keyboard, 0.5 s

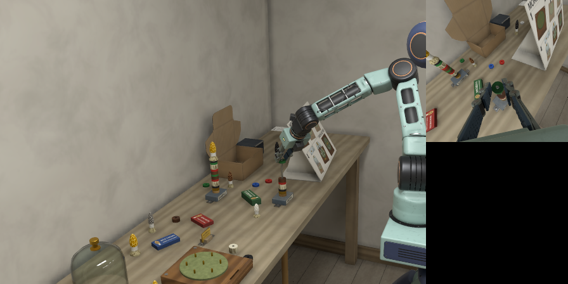R 232 694 1859, -24 74 63, 93 0 36, 30. Base. Camera 891, -2 31 95, 100 7 0

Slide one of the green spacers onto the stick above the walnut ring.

> f61 x11
